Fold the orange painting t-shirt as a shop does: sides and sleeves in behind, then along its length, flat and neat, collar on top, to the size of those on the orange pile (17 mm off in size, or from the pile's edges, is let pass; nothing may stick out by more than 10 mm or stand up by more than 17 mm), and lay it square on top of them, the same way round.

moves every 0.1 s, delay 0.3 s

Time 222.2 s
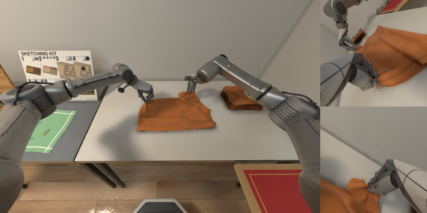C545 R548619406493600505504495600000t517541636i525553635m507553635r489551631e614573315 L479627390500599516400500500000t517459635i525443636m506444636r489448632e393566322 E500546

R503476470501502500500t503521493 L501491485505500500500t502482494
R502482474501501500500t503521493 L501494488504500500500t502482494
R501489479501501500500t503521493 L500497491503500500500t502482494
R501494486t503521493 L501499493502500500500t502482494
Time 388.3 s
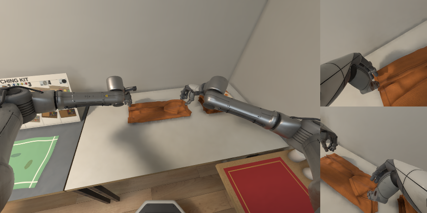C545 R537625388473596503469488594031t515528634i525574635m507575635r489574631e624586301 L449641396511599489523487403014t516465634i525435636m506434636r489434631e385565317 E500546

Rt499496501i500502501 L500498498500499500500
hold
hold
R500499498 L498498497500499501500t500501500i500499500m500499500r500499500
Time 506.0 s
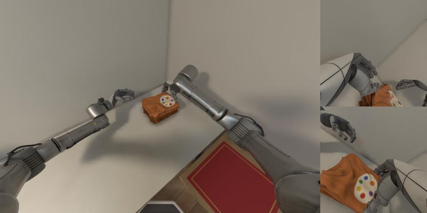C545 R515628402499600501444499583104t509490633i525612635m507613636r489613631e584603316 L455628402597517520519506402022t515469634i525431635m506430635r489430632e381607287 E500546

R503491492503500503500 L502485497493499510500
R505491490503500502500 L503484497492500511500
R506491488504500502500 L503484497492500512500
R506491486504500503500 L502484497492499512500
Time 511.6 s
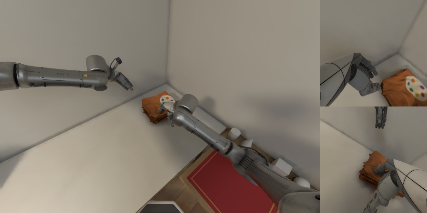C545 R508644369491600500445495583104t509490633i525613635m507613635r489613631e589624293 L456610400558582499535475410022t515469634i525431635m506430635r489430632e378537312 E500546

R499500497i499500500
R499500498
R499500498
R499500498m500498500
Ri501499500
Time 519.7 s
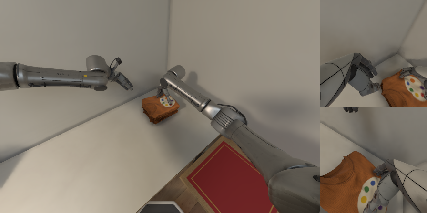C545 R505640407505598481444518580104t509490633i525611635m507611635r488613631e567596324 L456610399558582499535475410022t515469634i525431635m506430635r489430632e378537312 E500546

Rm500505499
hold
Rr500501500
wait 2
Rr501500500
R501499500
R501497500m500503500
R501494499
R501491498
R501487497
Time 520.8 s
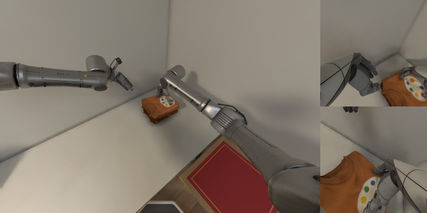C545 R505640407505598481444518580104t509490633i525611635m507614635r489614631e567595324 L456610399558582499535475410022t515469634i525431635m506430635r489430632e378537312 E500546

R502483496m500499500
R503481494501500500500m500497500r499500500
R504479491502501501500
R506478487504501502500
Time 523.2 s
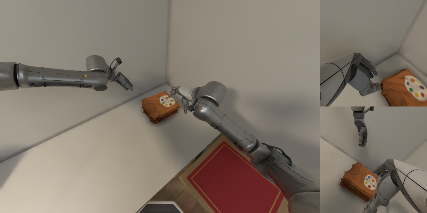C545 R524614370485596522446473580104t509490633i525611635m506613635r488614631e604617292 L456610400558582499535475410022t515469634i525431635m506430635r489430632e377537312 E500546

L500499496t499503500i500497500m500497500r500497500
L499498492501499501500t499506500i500493500m500493500r500493500
L497496487502498501500t498509500i500490500m500490500r500491500
R500499498 L496496482502497501500t498510500i500489500m500489500r500490500
L495496477502496502500t498511500i500489500m500489500r500490500e489499489
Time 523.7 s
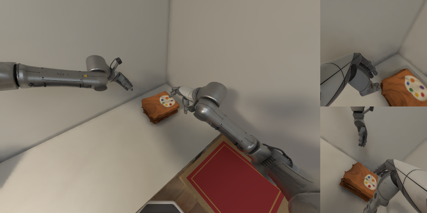C545 R524614370485596522446473580104t509490633i525611635m506613635r488614631e604617291 L456610399558582500535475410025t515470634i525429635m506429635r489428632e377537311 E500546

L494495475503496503500t498511500i500490500m500490500r500489500e490498489
L494495474503496503500t498511500i500490500m500490500r500489500e489499488
L495495474503496502500t498511500i500489500m500490500r500489500
L494495474503496502500t498511500i500489500m500489500r500489500
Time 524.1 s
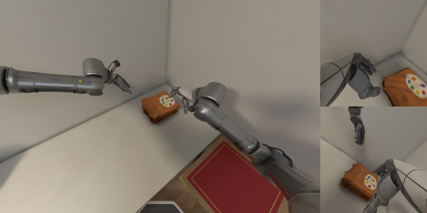C545 R524614370485596522446473580104t509490633i525611635m506613635r488614631e604617291 L454608392555583505540478411048t513481634i525417635m507416635r489417632e373537307 E500546

L494495474503496502500t498511500i500489500m500489500r500489500
L495495476503497502500t498511500i500490500m500489500r500489500
L496496480502497502500t498510499i500491500m500489500r500490499
L498498486t499508499i500492499m500491500r500492499
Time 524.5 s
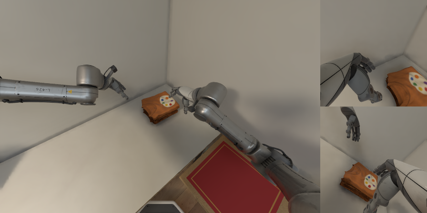C545 R524614370485596522446473580104t509490633i525611635m506613635r488614631e604617291 L450606380551585514547486413080t511497634i525401635m507401635r489400632e366538299 E500546

L499498492500499501500m500495500
L500498496i500498500r500498500
L501499498
hold
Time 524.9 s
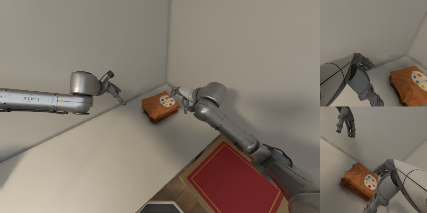C545 R524614370485596522446473580104t509490633i525611635m506613635r488614631e604617291 L448605374548586518551489415103t509509633i525390635m507389635r489389631e364538297 E500546

hold
hold
hold
hold
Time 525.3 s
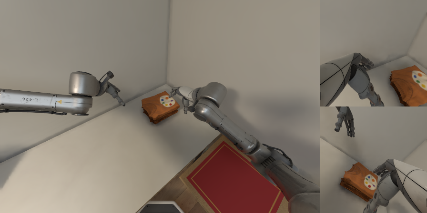C545 R524614370485596522446473580104t509490633i525611635m506613635r488614631e604617291 L448605373548586518551489415104t509511633i525388635m507387635r488387631e363538296 E500546

hold
hold
hold
hold
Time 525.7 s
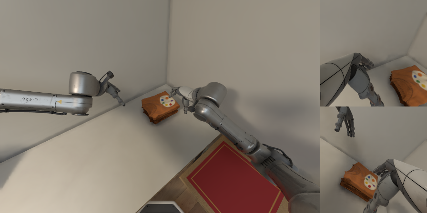C545 R524614370485596522446473580104t509490633i525611635m506613635r488614631e604617291 L448605373548586518551489415104t509511633i525388635m507387635r488387631e363538296 E500546

hold
hold
hold
hold
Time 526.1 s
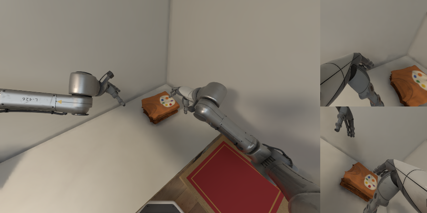C545 R524614370485596522446473580104t509490633i525611635m506613635r488614631e604617291 L448605373548586518551489415104t509511633i525388635m507387635r488387631e363538296 E500546

done
